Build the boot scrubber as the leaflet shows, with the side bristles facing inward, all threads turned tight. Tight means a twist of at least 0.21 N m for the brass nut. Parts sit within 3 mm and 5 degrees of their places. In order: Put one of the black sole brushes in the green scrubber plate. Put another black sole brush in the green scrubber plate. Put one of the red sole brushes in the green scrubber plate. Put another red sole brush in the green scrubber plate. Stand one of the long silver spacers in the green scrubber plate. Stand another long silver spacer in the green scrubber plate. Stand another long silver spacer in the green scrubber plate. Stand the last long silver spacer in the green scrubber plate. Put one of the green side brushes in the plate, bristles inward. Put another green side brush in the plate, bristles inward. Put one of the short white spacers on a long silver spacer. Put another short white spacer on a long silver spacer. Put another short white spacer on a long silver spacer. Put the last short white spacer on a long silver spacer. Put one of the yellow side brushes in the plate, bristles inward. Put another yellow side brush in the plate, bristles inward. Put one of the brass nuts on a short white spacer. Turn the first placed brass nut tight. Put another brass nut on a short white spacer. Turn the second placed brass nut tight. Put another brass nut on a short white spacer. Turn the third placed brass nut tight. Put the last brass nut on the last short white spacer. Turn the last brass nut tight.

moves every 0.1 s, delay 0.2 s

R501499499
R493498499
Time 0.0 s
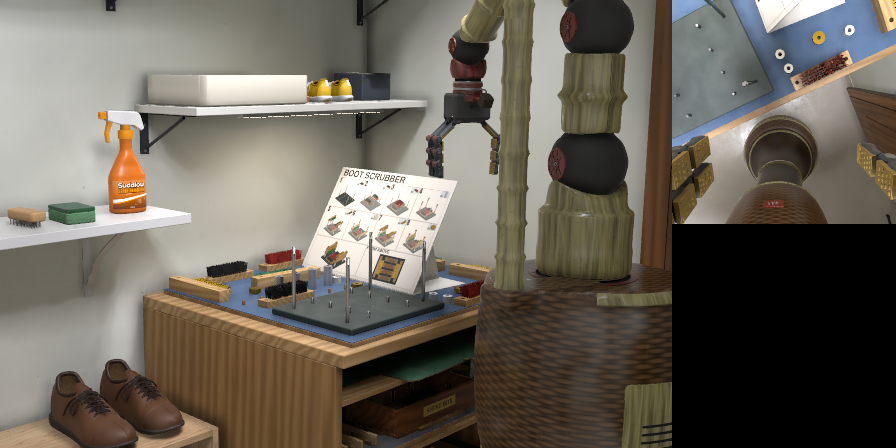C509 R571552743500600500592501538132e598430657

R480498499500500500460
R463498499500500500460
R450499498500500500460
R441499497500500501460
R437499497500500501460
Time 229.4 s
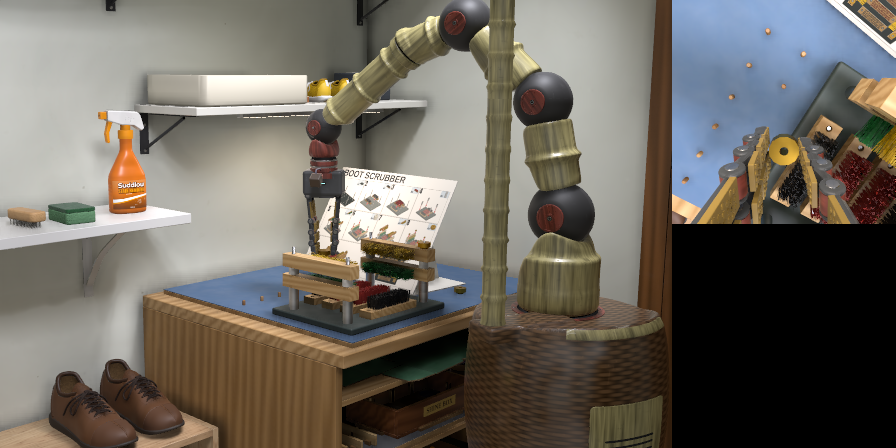C509 R492595768501600501600499503028e568472719

R484482475499458500500
R484482474500459500500
R485482473500459500500
R485482473500459500500
R484482474499459500500
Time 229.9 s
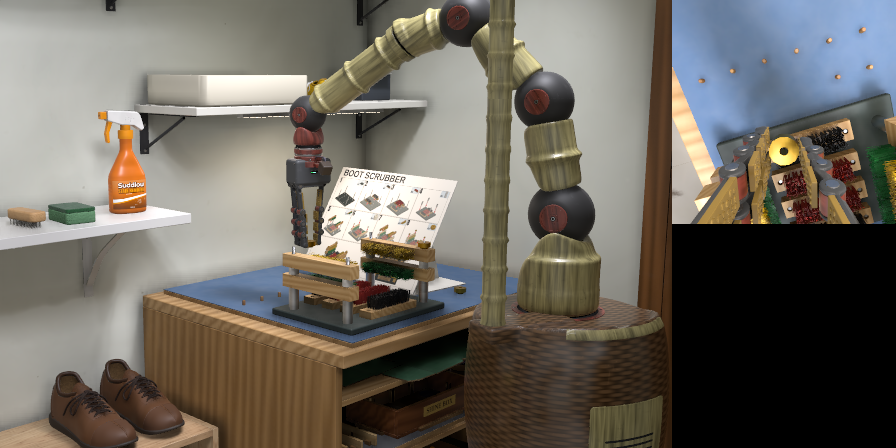C509 R483587755500600501572499569028e567470713

R484482475499459500500
R485484475499461500500
R487488474500463500500
R491494475500469500500
R495498478499475500500
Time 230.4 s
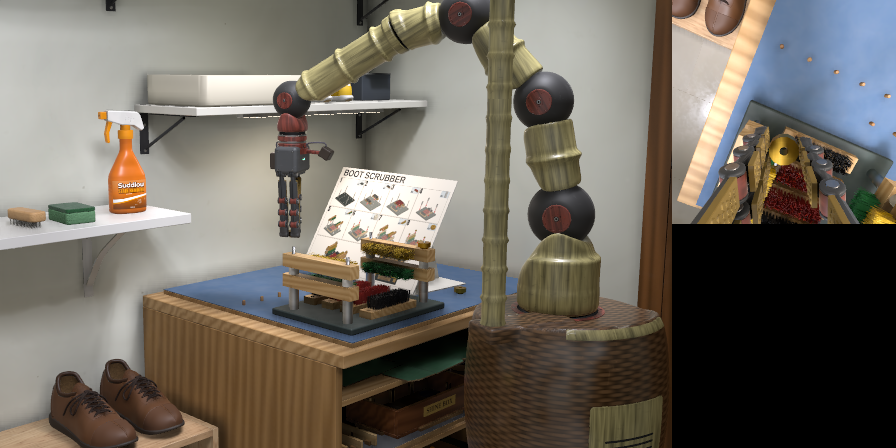C509 R475580743500600501519499598028e566469708

R497499483499483500500
R498498488499490500500
R499498493500495500500
hold
hold
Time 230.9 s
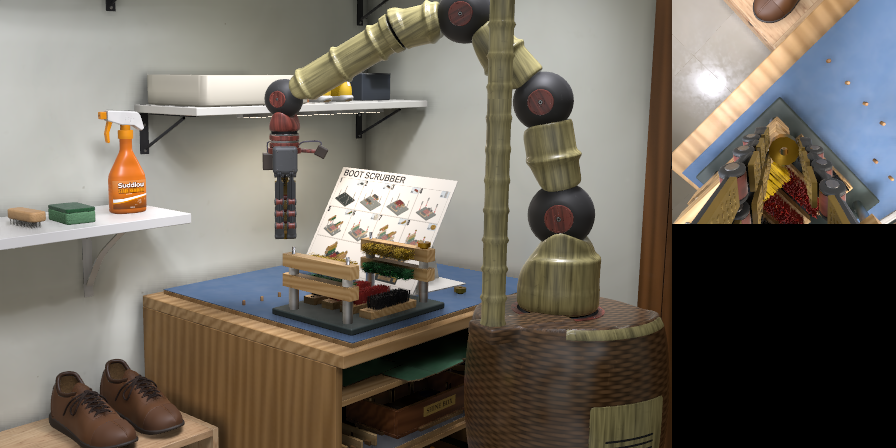C509 R473580735500600500491500600028e565469705

hold
R509500495500501501500
R515502491
R516504491
R511506494
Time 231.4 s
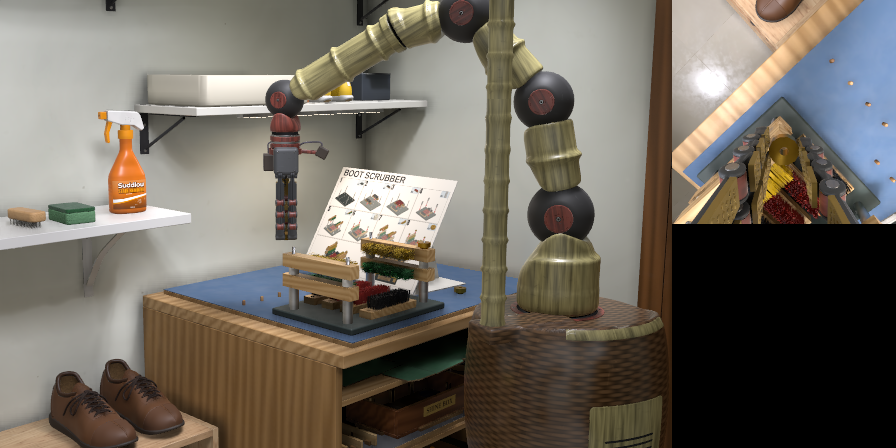C509 R475581734499600500491500600028e567468704

R504508498
R501510499
R501508500
R502507499
R502503499
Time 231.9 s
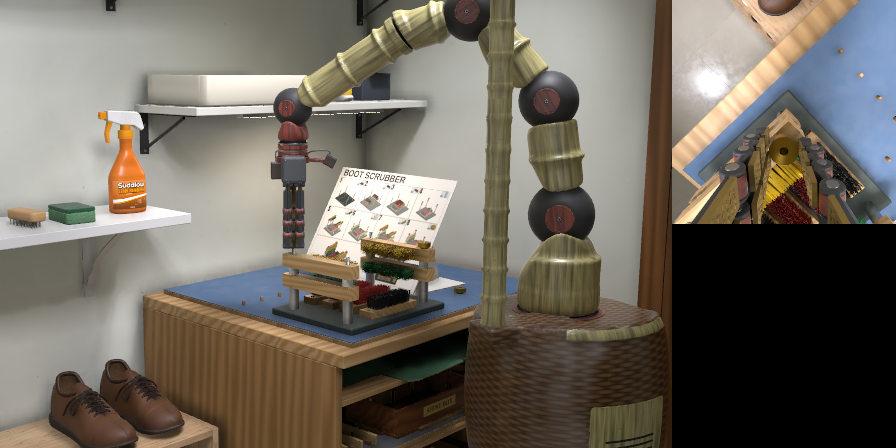C509 R477586733500600500491500600028e567469704

hold
hold
R501499499500514500500
R501499499500529501500
R501499499500545501500
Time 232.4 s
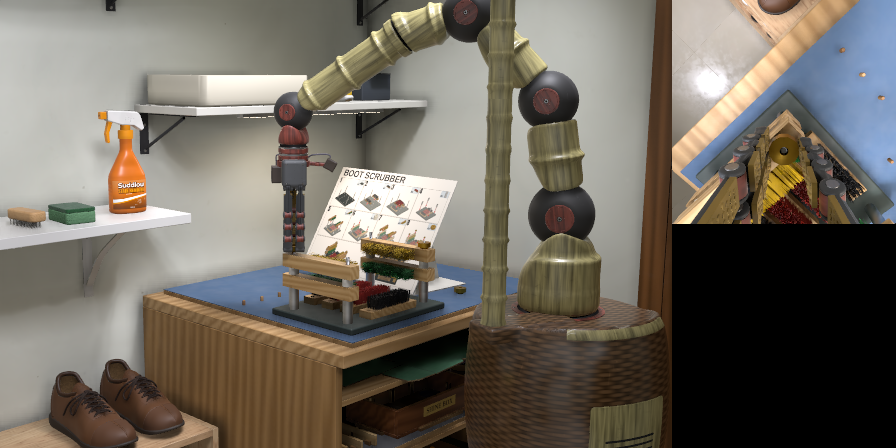C509 R478587733500600500503500600028e567469704

R501499499500554501500
R501499499500559501500
R501499499500559501500
R501499499500559501500
R501499499500560501500
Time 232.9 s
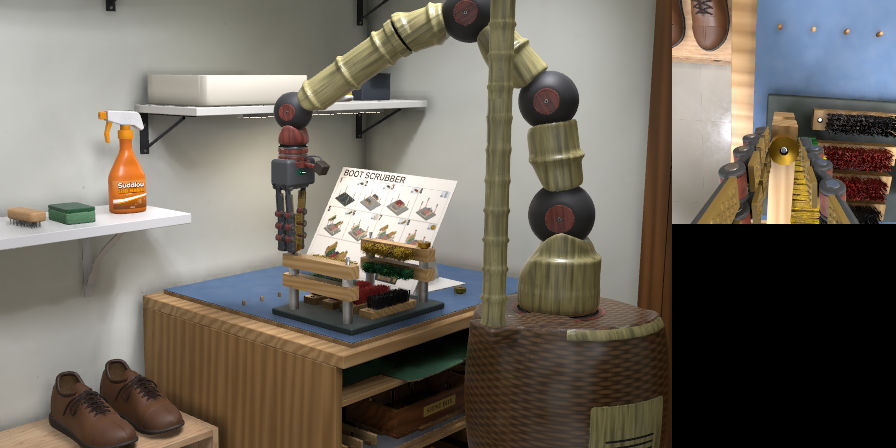C509 R478587733500600501577500564028e567469704

R501499499500560501500
R501499499500560501500
R501499499500560501500
R501499500500560501500
R501499500500560501500
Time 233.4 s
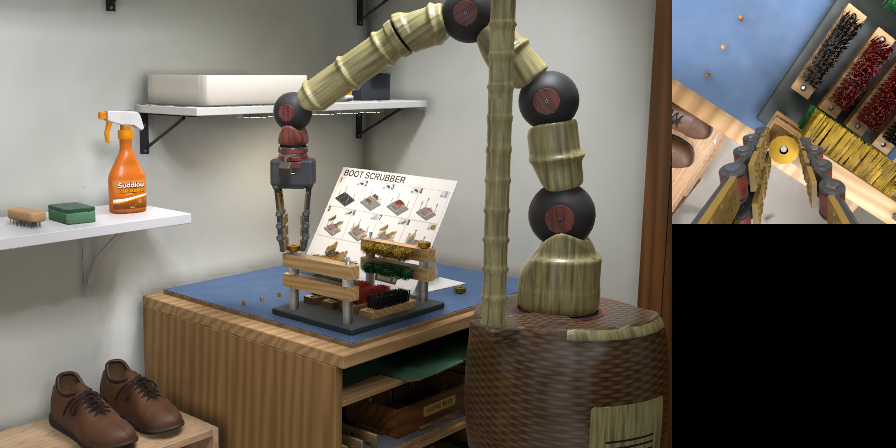C509 R478587732500600500594500467027e567469704

R502499500500559501500
R502499500501559501500
R502499500501557501510
R502499500501545501500
R502499500500530501500
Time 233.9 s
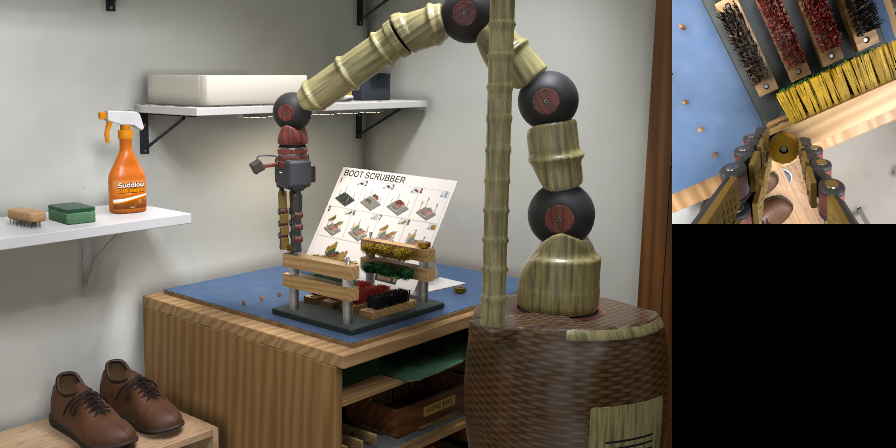C509 R477587733500600500512500401027e567469704

R502499500500515500500
hold
hold
hold
hold
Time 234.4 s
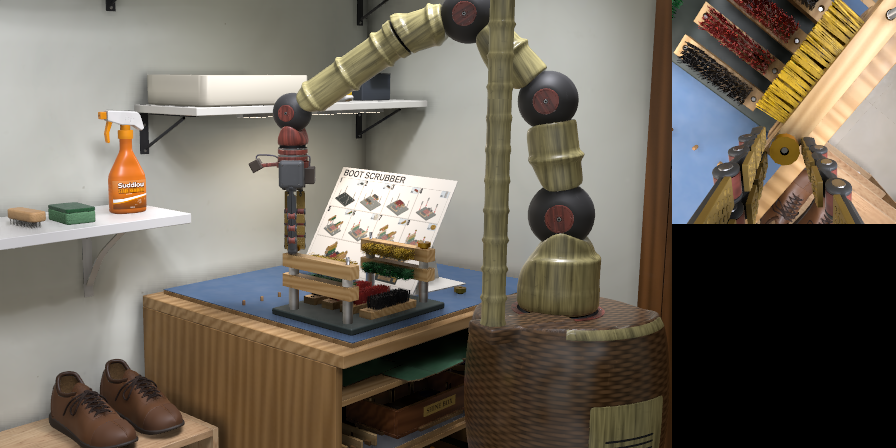C509 R478587733500600500493500400037e567469704

hold
hold
R501498499500485500500
R502498499500469500500
R502498499500452500500
R502498500500442500500
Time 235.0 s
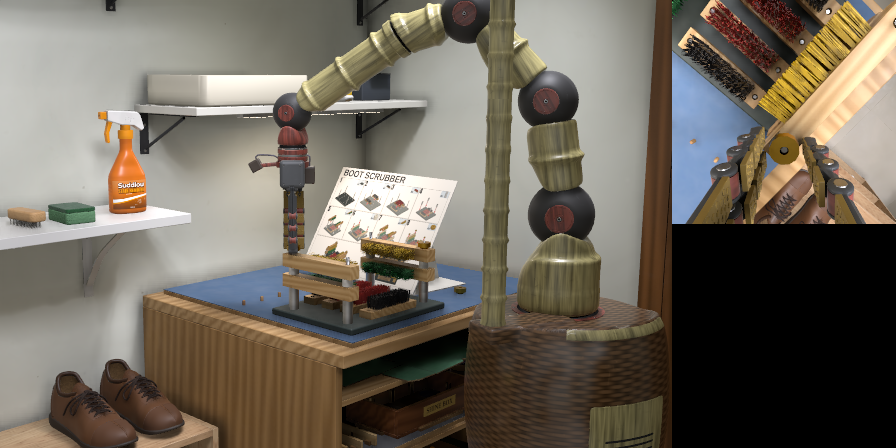C509 R478587733500600500513500401037e567469704

R501498500500437500500
R501499499500436500500
R501499499500435500500
R502498499500435500500
R502498500500435499500
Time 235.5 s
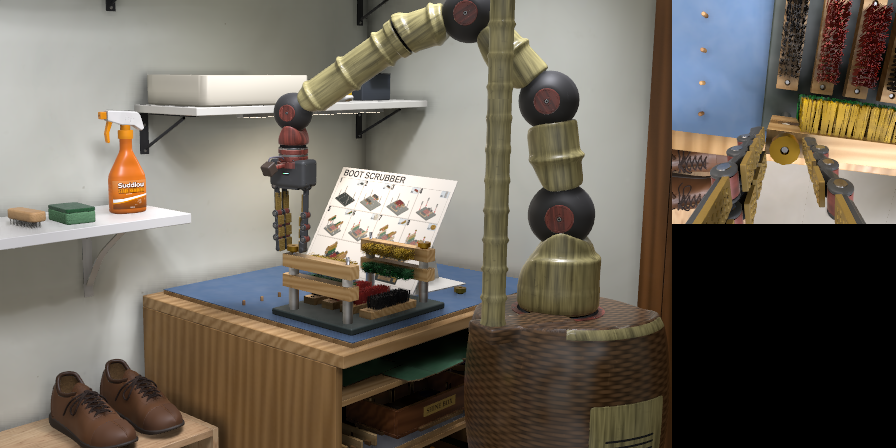C509 R478587732499600500593501463037e567469704

R502498500500436499500
R501498500500436500500
R501498500500436500500
R502498499500435500500
R502499499500435500500
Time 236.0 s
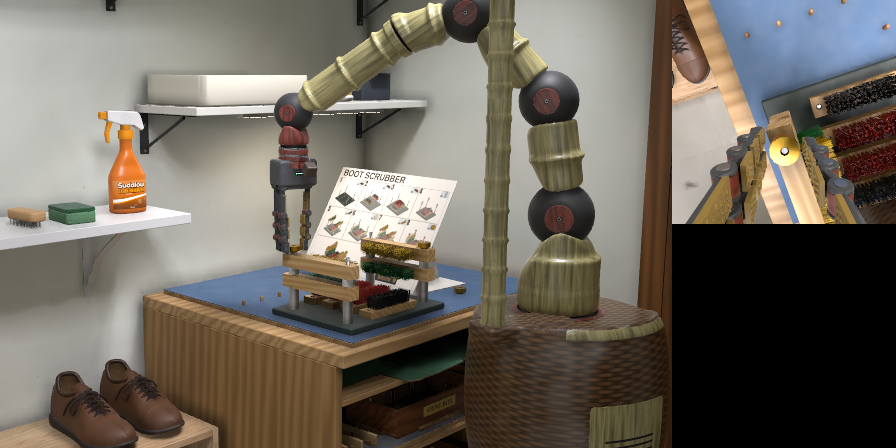C509 R478587733499600500574501567037e567469704

R501498499500435500500
R501498500501436499500
R501498500501436499500
R501499499500435500500
R501498499500435500500
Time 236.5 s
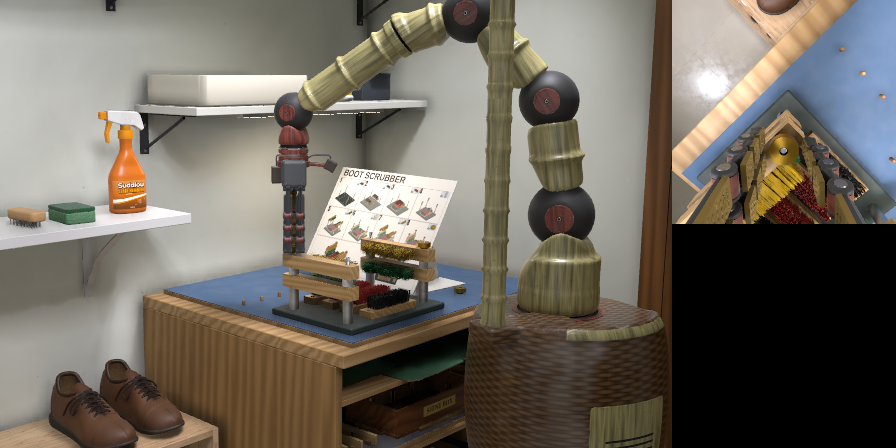C509 R478587733500600500471500596037e567469704

R502498499500436500500
R502498499500436500500
R501498499500435500500
R501498500500435500500
R501498500500436499500
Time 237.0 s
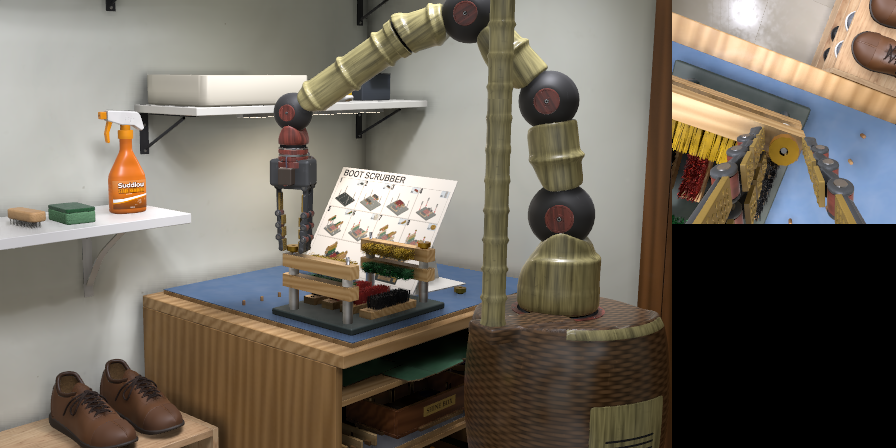C509 R478587733500600500401500515037e567469704

R502499500500436500500
R502498499500438500482
R502498499501451500500
R501498499501468500500
R501499499500484500500
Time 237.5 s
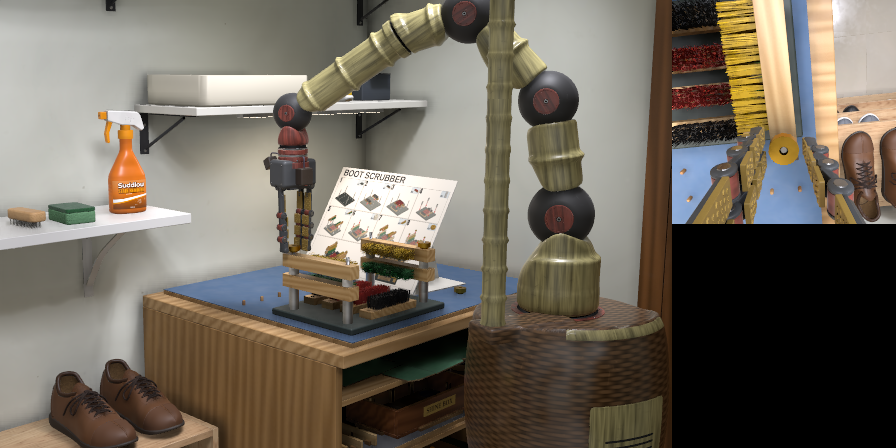C509 R478587733500600500441500419036e567469704

hold
hold
hold
hold
hold
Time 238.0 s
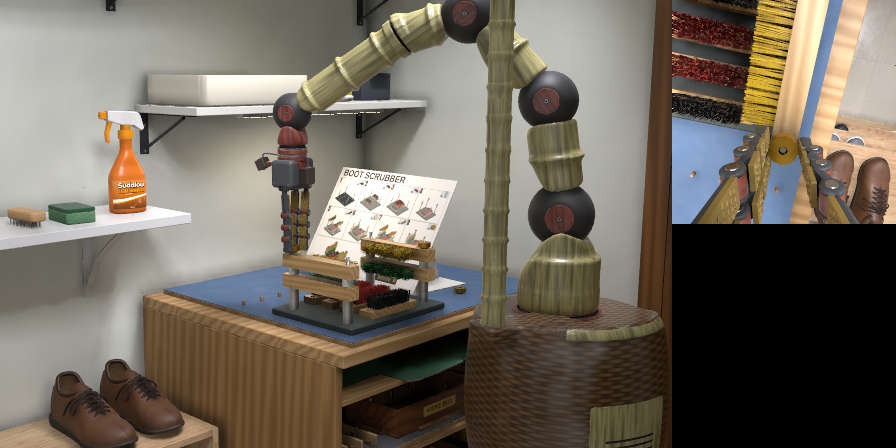C509 R478587732500600500449500414027e567469704

R502498500500514500500
R502498500500530501500
R502498500500545501500
R502498499500554501500
R502498499500558500500
R502498499500560501500
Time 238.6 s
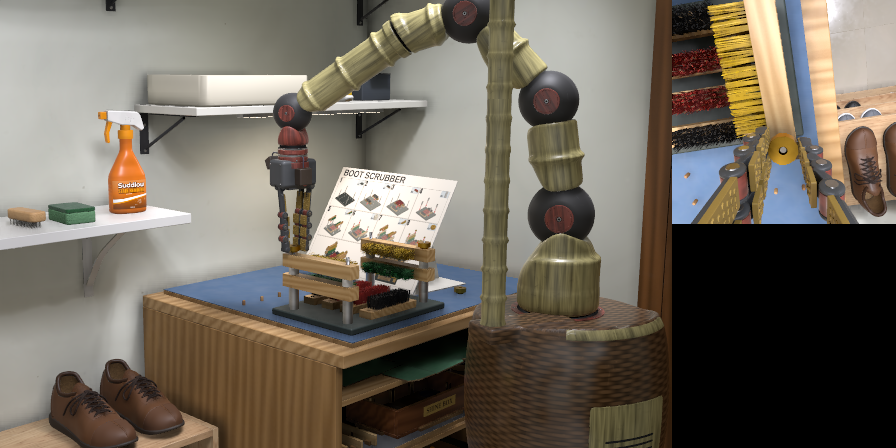C509 R478587733500600500407500463027e567469704

R502498499500560501500
R502498499500560501500
R501498499500560501500
R501498499500560501500
R501498499500560501500
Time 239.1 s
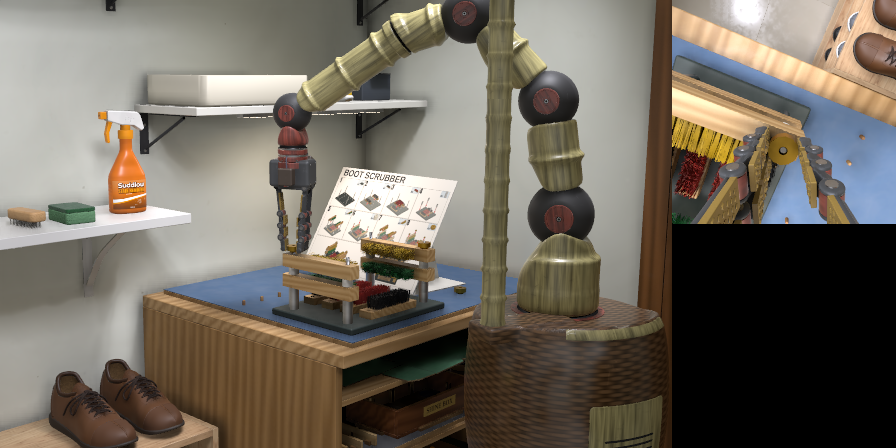C509 R478587733500600500415500553027e567469704

R501498499500560502500
R501498499500560502500
R501498499500560501500
R501498499500560501500
R501498499500560501500
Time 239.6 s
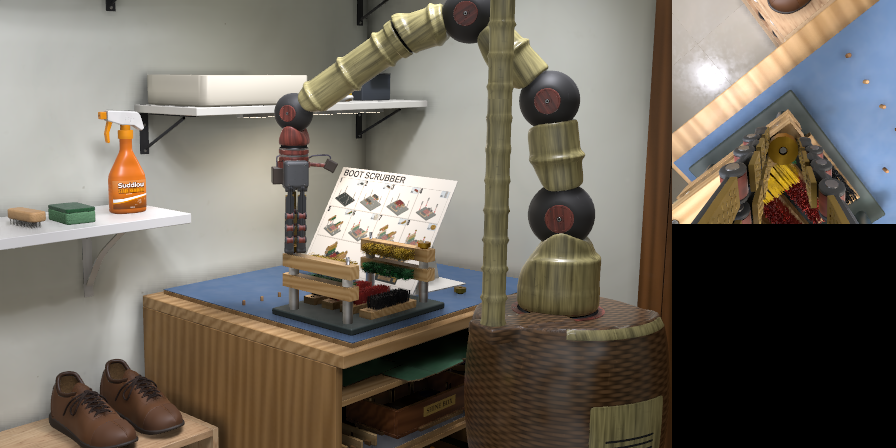C509 R478587733500600500503500600027e567469704

R501498499500560501500
R501498499500560501500
R500498499500560501500
R500498499500560501500
R500498499500560501500
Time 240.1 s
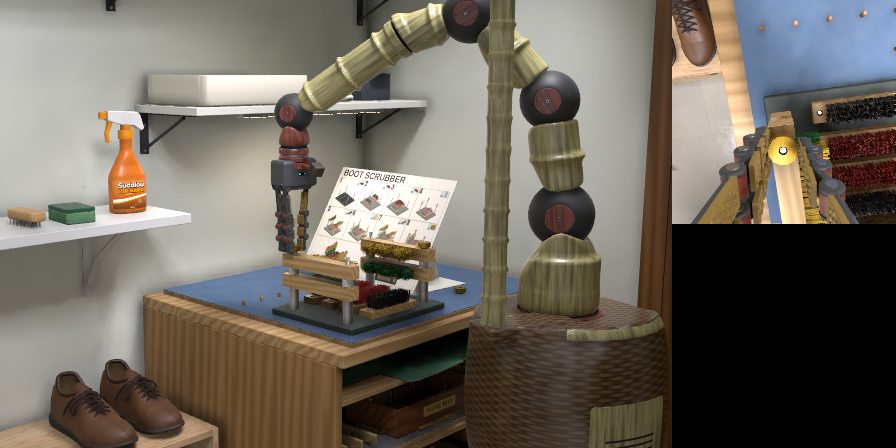C509 R478587733500600500588500548027e567469704

R500498499500560501500
R500498500501560501500
R501498500501560501500
R501498500501560502500
R501498500501560502500
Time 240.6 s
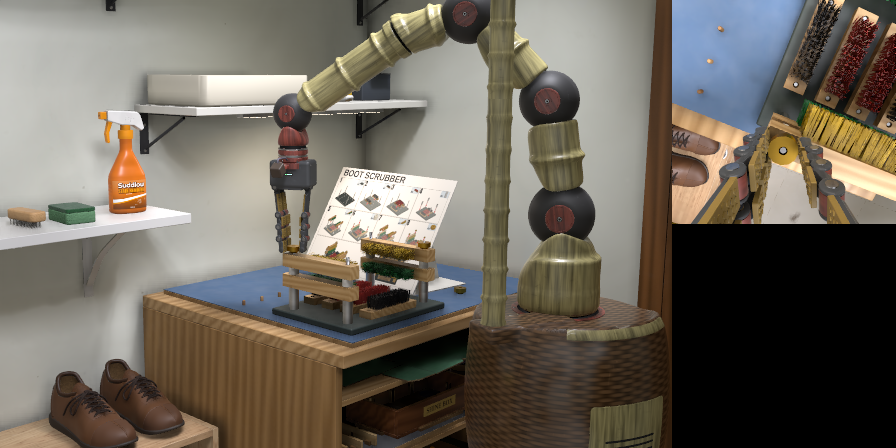C509 R478587732501600500586500448027e567470704

R501498500501560501500
R501498500500557501510
R501498500500545501500
R501498500501530501500
R501498500501515500500
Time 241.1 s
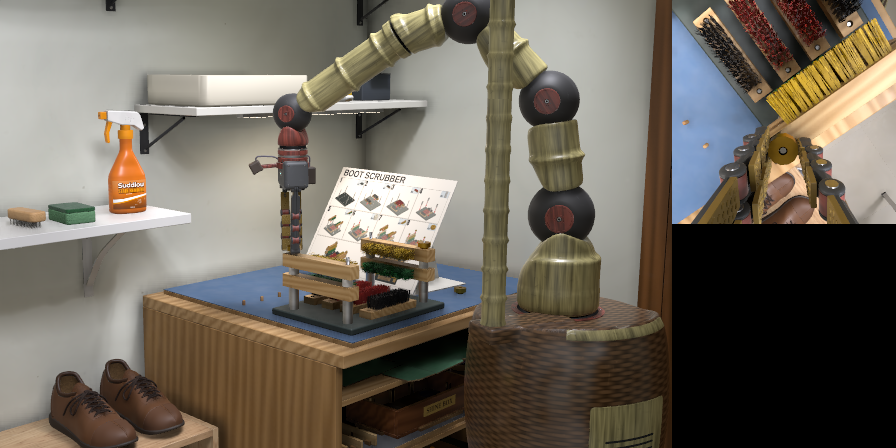C509 R478588732500600500506500400027e567470704

hold
hold
R502498499
hold
hold
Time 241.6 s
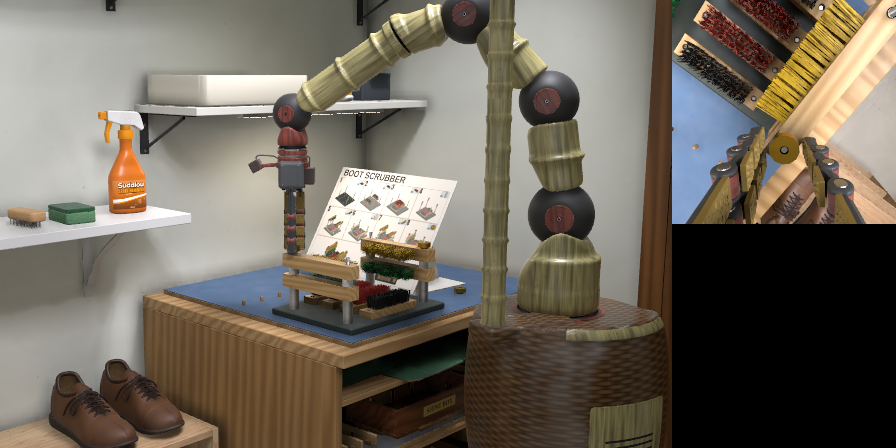C509 R478587733500600500493500400037e567470704

hold
R501499499500486500500
R502498499500471500500
R502498499500455500500
R502498500500446500500
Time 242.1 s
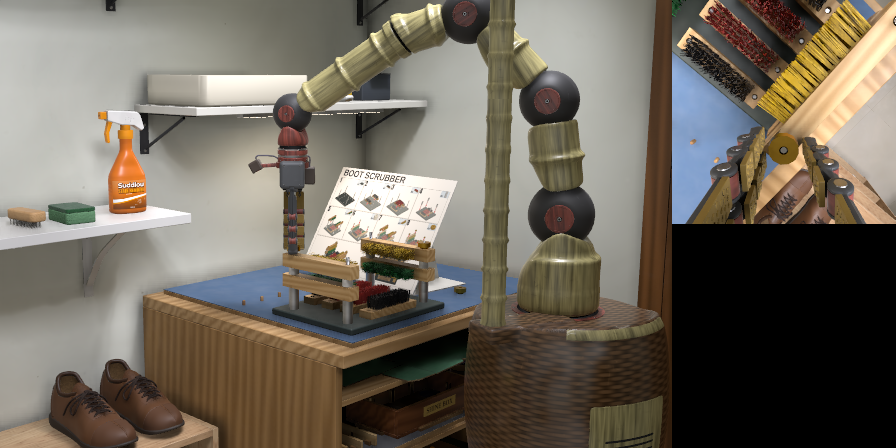C509 R478588732500600501511500401037e567470704

R502499500500441500500
R502498500500440499500
R502498499500440499500
R501498499500440500500
R501498500500440500500
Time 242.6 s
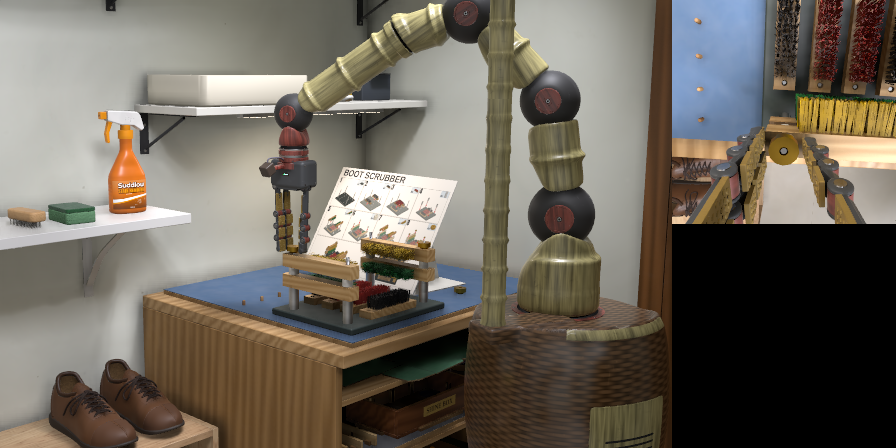C509 R478587733500600501589500455037e567469704

R502498500500440500500
R502498500500441499500
R501499500500441499500
R501498500500440500500
R501498499500440500500
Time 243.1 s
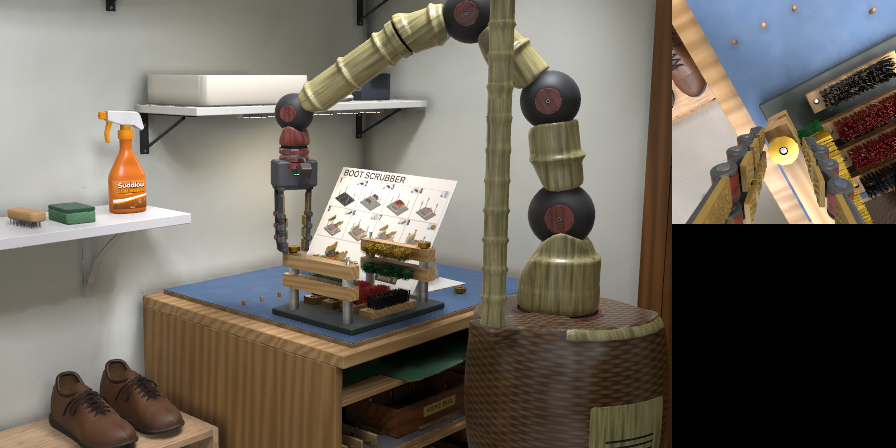C509 R478587733500600500584500554037e567469704

R502498499500440500500
R501498499501440500500
R501499500500440500500
R501498499500440499500
R502498500500440499500
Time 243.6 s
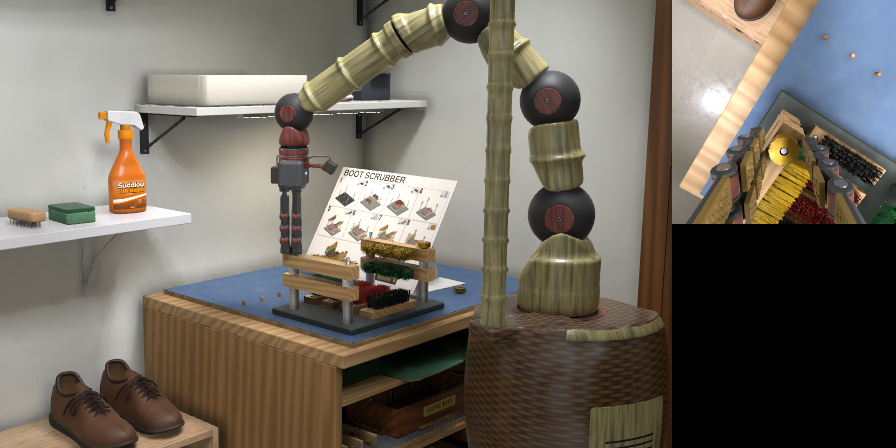C509 R478587733499600500495500600037e567469704

R501498499500440500500
R501498499500440500500
R501498499500440500500
R501498500500440500500
R502499500500440500500
